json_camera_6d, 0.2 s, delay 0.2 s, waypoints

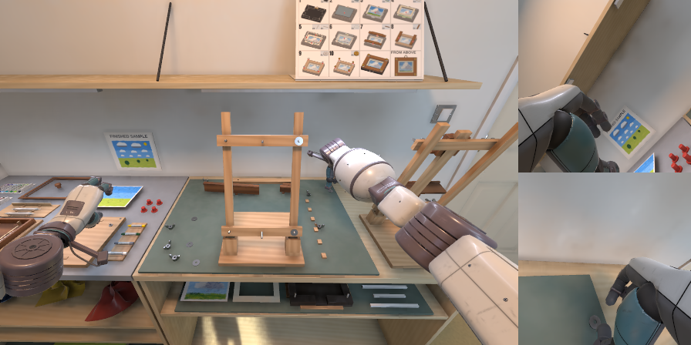R 350 63 987, 1 87 50, 68 -37 63, 19, tips 24 30 133, 25 86 136, 9 54 93. L -474 93 620, -37 15 92, -8 98 -19, 50, tips 21 -23 153, 34 -93 155, 9 -93 154. Base. Head 0 30. Camera 1442, 0 -87 -50
{"right": {"position": [0.350, 0.063, 0.987], "rotation": [-0.734, -0.335, 0.590, 0.679, -0.370, 0.634], "gripper": 0.019, "thumb": [0.024, 0.030, 0.133], "index": [0.025, 0.086, 0.136], "middle": [0.009, 0.054, 0.093]}, "left": {"position": [-0.474, 0.093, 0.620], "rotation": [0.925, 0.139, 0.353, -0.076, 0.979, -0.187], "gripper": 0.050, "thumb": [0.021, -0.023, 0.153], "index": [0.034, -0.093, 0.155], "middle": [0.009, -0.093, 0.154]}, "base": [0.000, 0.000, 0.000], "head": [0.001, 0.525]}

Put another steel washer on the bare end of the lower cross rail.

{"right": {"position": [0.350, 0.067, 0.989], "rotation": [-0.735, -0.335, 0.590, 0.678, -0.373, 0.633], "gripper": 0.020, "thumb": [0.024, 0.030, 0.133], "index": [0.026, 0.085, 0.136], "middle": [0.009, 0.054, 0.092]}, "left": {"position": [-0.474, 0.093, 0.620], "rotation": [0.927, 0.135, 0.349, -0.076, 0.981, -0.180], "gripper": 0.050, "thumb": [0.021, -0.023, 0.153], "index": [0.034, -0.093, 0.155], "middle": [0.009, -0.094, 0.154]}, "base": [0.000, 0.000, 0.000], "head": [0.001, 0.525]}
